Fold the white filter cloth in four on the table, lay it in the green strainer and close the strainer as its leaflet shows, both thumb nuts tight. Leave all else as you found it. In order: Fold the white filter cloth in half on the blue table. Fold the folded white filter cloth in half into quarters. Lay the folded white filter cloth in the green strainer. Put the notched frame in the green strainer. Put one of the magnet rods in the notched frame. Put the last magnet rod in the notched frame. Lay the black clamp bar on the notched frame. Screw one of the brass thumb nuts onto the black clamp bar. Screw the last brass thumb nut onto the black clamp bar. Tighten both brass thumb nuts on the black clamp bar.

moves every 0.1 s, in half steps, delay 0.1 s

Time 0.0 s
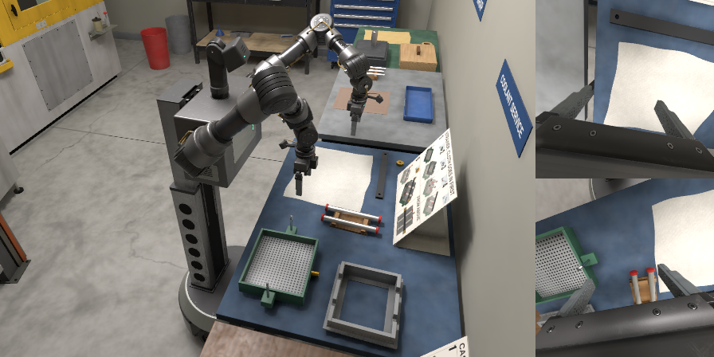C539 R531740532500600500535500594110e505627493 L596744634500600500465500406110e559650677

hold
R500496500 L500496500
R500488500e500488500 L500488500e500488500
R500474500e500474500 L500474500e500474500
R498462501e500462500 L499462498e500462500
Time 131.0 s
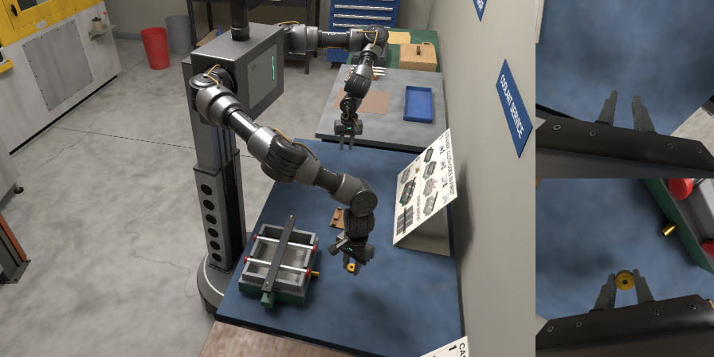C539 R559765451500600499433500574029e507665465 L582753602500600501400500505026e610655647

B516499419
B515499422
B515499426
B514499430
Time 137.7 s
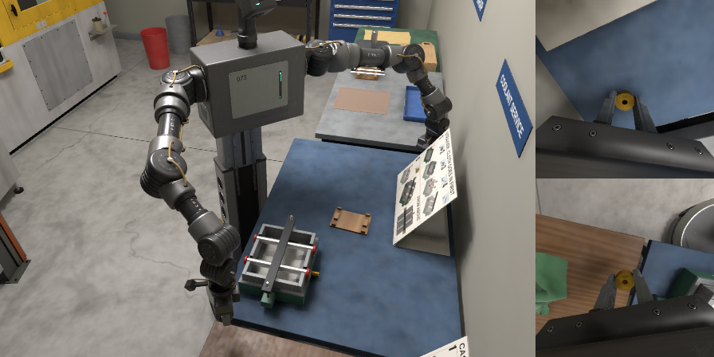C539 R467765414500600500486500599029e432665456 L675782612500600501436500577029e637664629

hold
L500496500
L500480500
L500462500
L500452500
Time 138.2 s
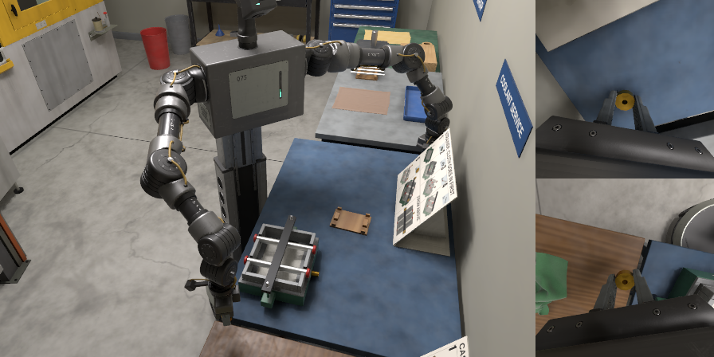C539 R467765414500600500486500599029e432665456 L675781612500600501436500577029e637663630

L498452501
L497470499
L499488498
hold
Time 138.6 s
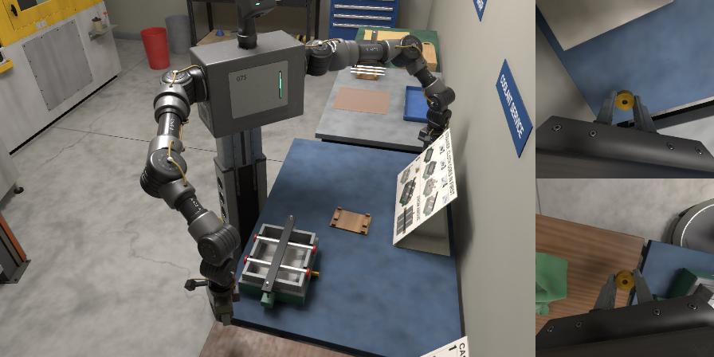C539 R467765415500600500486500599029e432665456 L675772612501600500436500577029e636659635

hold
hold
hold
L499498503
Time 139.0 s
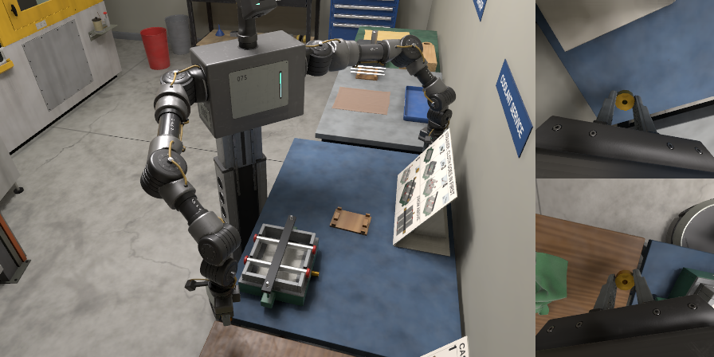C539 R467765414500600500486500599029e432665456 L675772612500600501436500577029e636659635

hold
hold
hold
R506494506500474500500 L497446499
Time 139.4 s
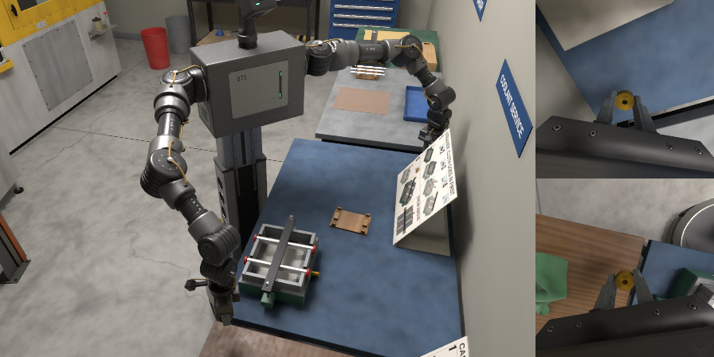C539 R467765414500600500486500599029e432665456 L675772613500600501436500577029e636659635

R514490512500446500500 L493394497500498500500
R518486515500432500500 L489364493498496501500
R517486516500432500500 L478372487498494501500
R515486514500432500500 L463392469500494500500
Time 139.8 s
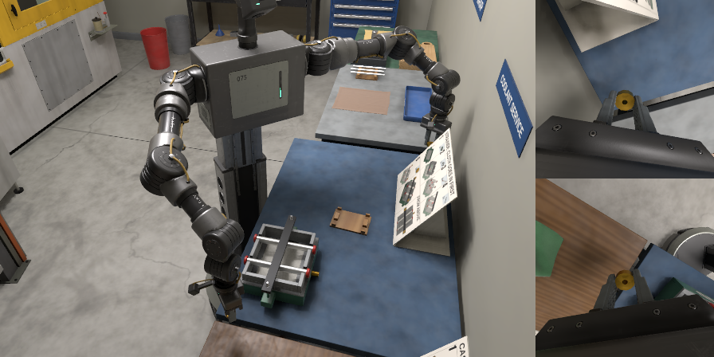C539 R470763417500600500453500588029e433662455 L673752612501600500435501576029e632654645

R519488512500432500500 L442418451501494502500
R519488512500434500500 L421454431501494502500
R519488512500434500500 L406482419501492502500
R518486515500432500500 L398498412501492502500
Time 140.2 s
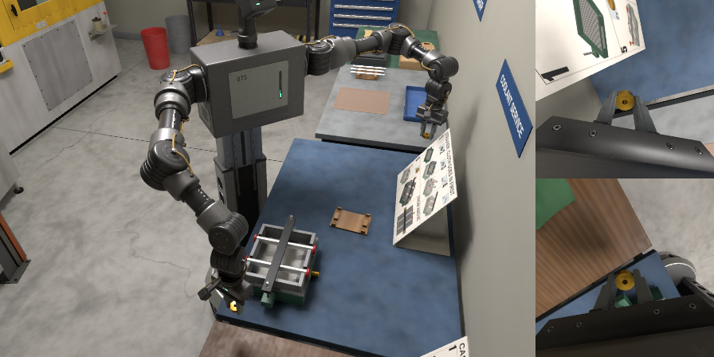C539 R474760419500600499417500556029e435658455 L661738601501600500431501573029e630652650

R518488515500432500500e508490498 L396500413501492502500
R517488513500432500500e503494501 L396500413498492501500
R517488513501432502500e508494502 L396500413498492501500
R517486513501434502500e512490500 L397498415499492503500
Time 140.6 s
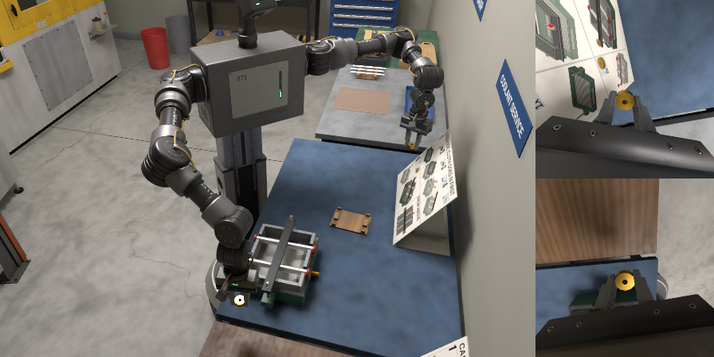C539 R477758422500600499401500511029e436655455 L640738583501600500427501569029e634653642

R518486515500432500500e508490498 L396498413501494502500e532502399
R518488515500432500500 L397500415500494500500e527496383
R517486513502432499500e507488500 L396500413500492500500e521482368
R518488515502432499500e507490500 L393500415499492503500e511466353
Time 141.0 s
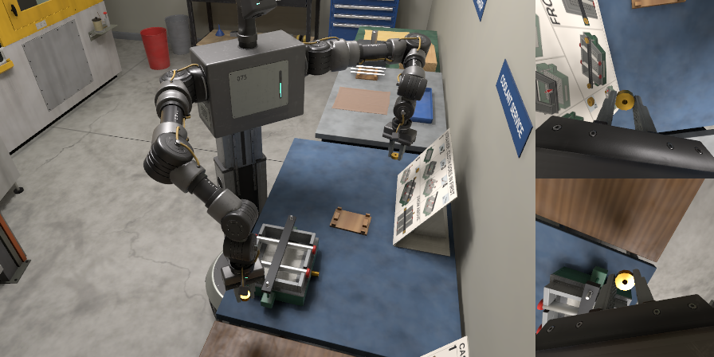C539 R481755425500600499407499463029e438653455 L619738566501600500424500565029e639653622

R517488513500434500500e509488499 L395498419501492502500e499454339
R518486515500432500500e510488501 L393498420500492500500e482462331
R517486513500432500500e508492502 L394498421500492500500e469476336
R518488515500432500500 L392500425498492501500e455490345
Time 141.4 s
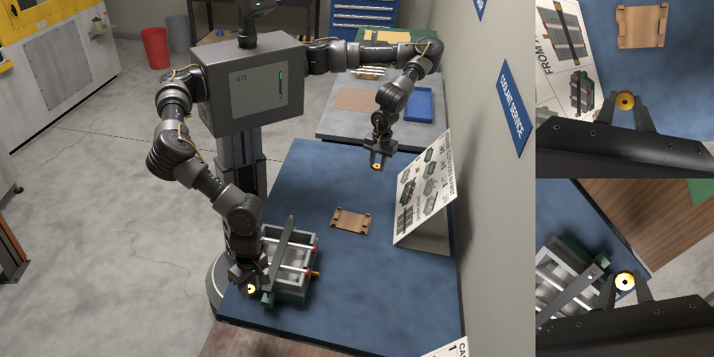C539 R485753428500600500435500424029e440650455 L598739549501600500420500560029e639646590

R517488513500434500500e511490503 L391498428498492501500e439494350
R517488516500434500500e510494501 L389500429500492500500e429498356
R518486515500432500500 L388498430501492502500e415498364
R518486515500432500500 L384500432499492503500e407502376
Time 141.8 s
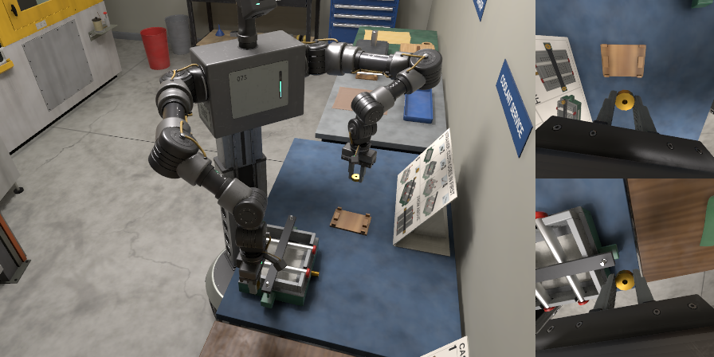C539 R489750431500600500477500403029e442649456 L575739534501600501417500556029e628644558

R517486513500432500500e511492503 L383500435498492501500e401500387
R518486515500432500500e511496503 L384500439498492501500e387484395
R518488515500432500500 L383500442500494500500e382478405
R518486515500432500500e515486502 L378502445500494500500e383492419
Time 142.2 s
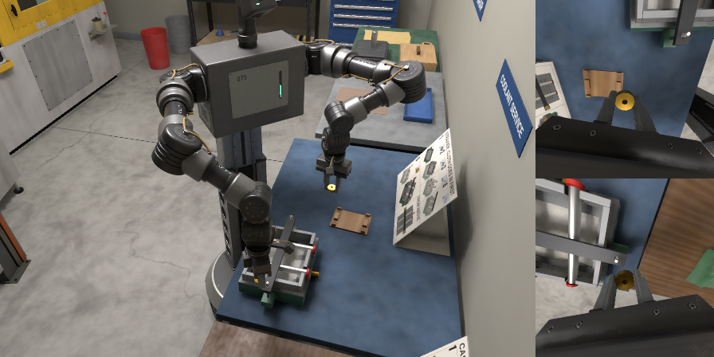C539 R492748433500600500525500403029e444646456 L552739521500600500414500551029e607643534

R518486515500432500500e508492502 L378506450498492501500e389510432
R515488514500438500500 L383516457498492501500e389522443
R514488512500446500500 L392520460498494501500e393524455
R511492510501460502500 L418526472500496500500
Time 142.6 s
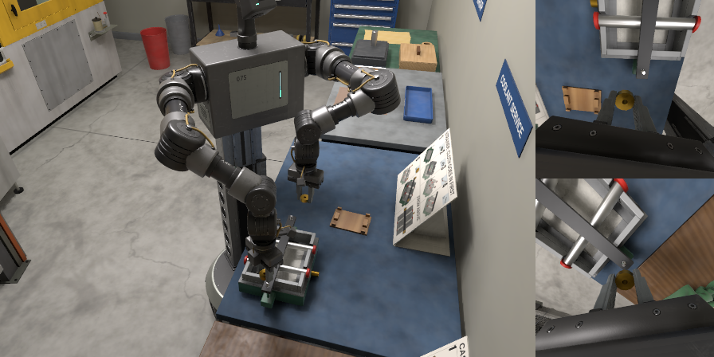C539 R496746436500600500565499424029e446644457 L527741511501600501411500546029e583644519

R508494505501474502500 L451524485498496501500
R504498502500488500500 L482516494498498501500
R504498502
hold
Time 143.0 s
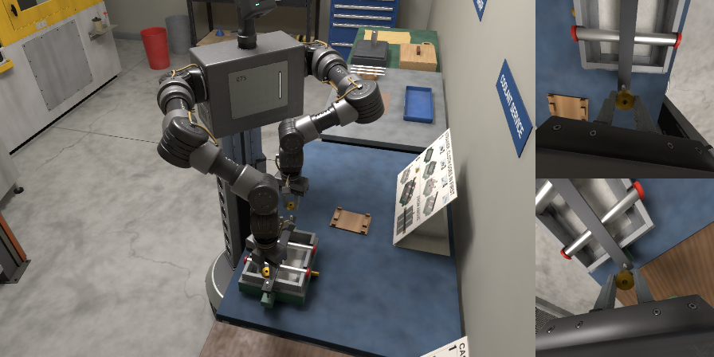C539 R497745437500600500577500436029e449642457 L518745508500600500410500544029e571648514

hold
hold
R500514500 L500514500
R501530502 L502528499
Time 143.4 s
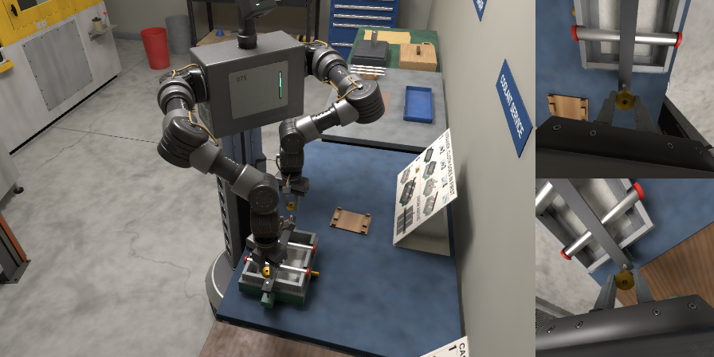C539 R497745437500600500577500436029e448642457 L518745508500600500410500545029e572649514

R501538502 L502534499
R501536502 L502532499
R501534502 L502532499
R499530503 L500528500
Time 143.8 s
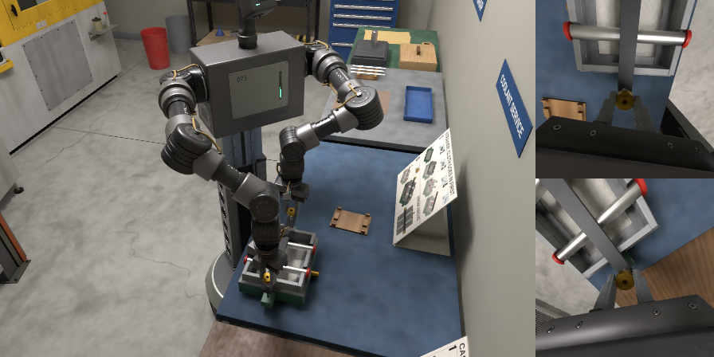C539 R497752437500600500577500436029e450647457 L518752508500600500410500545029e571654514

R498522501 L500522500
R501516502 L500514500
L501508502
hold
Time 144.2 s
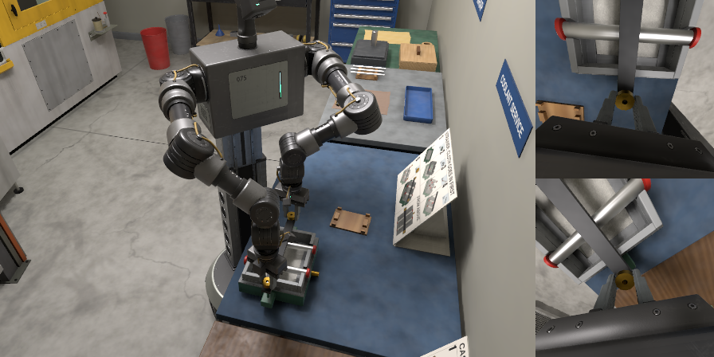C539 R497757437500600500577500436029e451651457 L518756508500600500410500545029e571658514

hold
R501504502 L500504500
R501506502501506497500 L500504500500508500500
R501508502501544497500 L500506500500546500500e492492498
R501508502502586499500 L500506500500586500500
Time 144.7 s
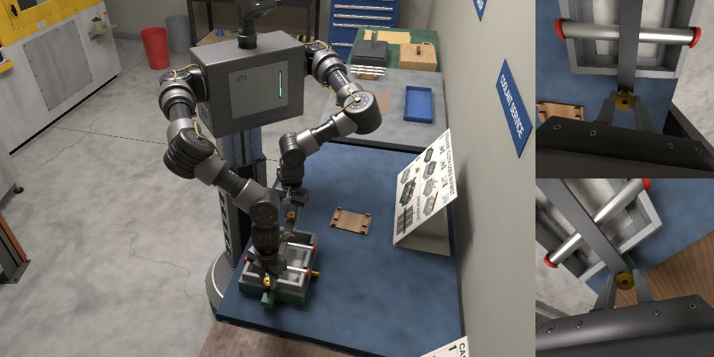C539 R497757437500600500576500435029e451651457 L518756508500600500411500546029e571658514

R501508502502610499500 L500506500500610500500e485476495
R501508502502616499500 L500506500500616500500
R502508503502618499500 L501506502500618500500
R500508504502616499500 L501506502500616500500
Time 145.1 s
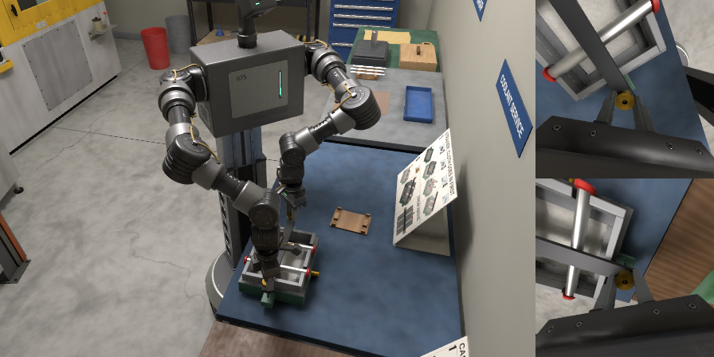C539 R497757437500600500518500402029e448656457 L519756508501600500460500592029e569653513

R500508504502616499500e491522501 L499506503502616499500e495498499
R500508504502616499500e491528501 L499506503502616499500
R501508506502616499500e491520501 L499506503503616501500e503508501
R501508506502616499500e489536502 L499506503503618501500
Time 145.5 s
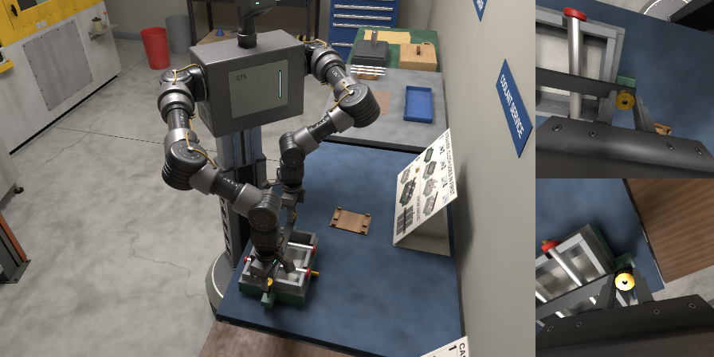C539 R497757436500600500441500420029e447660457 L519757507500600500539500592029e567651513

R501508506502616499500e488538503 L499506503502616499500e496500498
R502508508502616499500e490526503 L499506503502616499500e500506500
R502508508502616499500e497512502 L499506503502616499500
R502508508502616499500e498504501 L499506503502618499500e500510500
